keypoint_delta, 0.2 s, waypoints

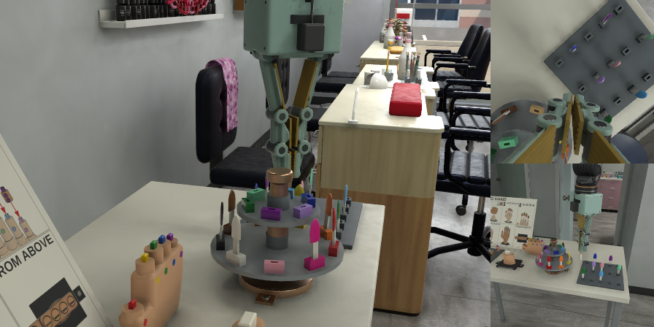R 67 237 829, 0 100 0, 91 0 42, 2. Camera 1215, 0 28 96, 100 -2 0

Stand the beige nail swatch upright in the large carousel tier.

R490495486506500497492500503
